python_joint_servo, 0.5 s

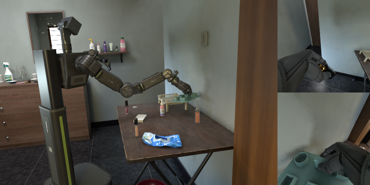R joints 41 25 33 67 -20 -68 63, 571 -645 906, 52 -5 -85, -9 -100 0, 6, tips 12 28 104, 21 46 105, 8 48 105, -8 33 50, -18 33 45. L joints 71 63 -56 97 94 -58 39, 575 236 1073, -3 -61 -79, -100 5 0, 14, tips 14 -24 105, 19 -50 106, 5 -50 106, -9 -36 47, -18 -35 43. Torso joints 692. Base. Camera -659 -1405 1252, 69 69 -22, 70 -71 -6
right.servo_j([0.710, 0.432, 0.575, 1.172, -0.343, -1.184, 1.107])
right.gripper.move(0.006)
right.move_thumb(0.012, 0.028, 0.104)
right.move_index(0.021, 0.046, 0.105)
right.move_middle(0.008, 0.048, 0.105)
right.move_ring(-0.008, 0.033, 0.050)
right.move_little(-0.018, 0.033, 0.045)
left.servo_j([1.243, 1.108, -0.970, 1.699, 1.644, -1.013, 0.685])
left.gripper.move(0.014)
left.move_thumb(0.014, -0.024, 0.105)
left.move_index(0.019, -0.050, 0.106)
left.move_middle(0.005, -0.050, 0.106)
left.move_ring(-0.009, -0.036, 0.047)
left.move_little(-0.018, -0.035, 0.043)
torso.move(0.692)
base.move(0.000, 0.000, 0.000)

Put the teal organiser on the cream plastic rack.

right.servo_j([0.747, 0.426, 0.519, 1.139, -0.039, -1.150, 0.759])
right.gripper.move(0.000)
right.move_thumb(0.018, 0.060, 0.088)
right.move_index(0.017, 0.031, 0.098)
right.move_middle(0.004, 0.032, 0.096)
right.move_ring(-0.008, 0.034, 0.048)
right.move_little(-0.018, 0.034, 0.044)
left.gripper.move(0.000)
left.move_thumb(0.017, -0.044, 0.098)
left.move_index(0.018, -0.039, 0.101)
left.move_middle(0.005, -0.042, 0.103)
left.move_little(-0.018, -0.034, 0.044)
